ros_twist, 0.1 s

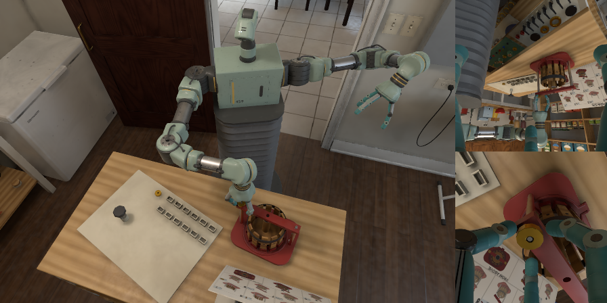R 538 -77 220, 0 0 -100, 7 100 0, 50, tips 0 -27 147, 24 14 147, -38 23 150. L 259 467 361, 22 -54 -82, 65 71 -29, 142, tips 0 82 147, 71 -41 147, -71 -41 147. Base. Camera 1045 -132 1279, -58 1 -81, 8 100 -4

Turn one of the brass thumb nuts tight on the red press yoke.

right_twist: {linear: {x: -0.002, y: 0.002, z: 0.004}, angular: {x: 0.00, y: -0.04, z: 2.20}}
right_gripper: {position: 0.039}
right_thumb: {thumb_x: 0.000, thumb_y: 0.000, thumb_z: 0.000}
right_index: {index_x: 0.000, index_y: 0.000, index_z: 0.000}
right_middle: {middle_x: 0.009, middle_y: -0.012, middle_z: -0.005}
left_twist: {linear: {x: -0.007, y: 0.001, z: 0.001}, angular: {x: 0.00, y: 0.00, z: 0.00}}
left_gripper: {position: 0.142}
left_thumb: {thumb_x: 0.000, thumb_y: 0.000, thumb_z: 0.000}
left_index: {index_x: 0.000, index_y: 0.000, index_z: 0.000}
left_middle: {middle_x: 0.000, middle_y: 0.000, middle_z: 0.000}
cmd_vel: {linear: {x: 0.000, y: 0.000}, angular: {z: 0.00}}
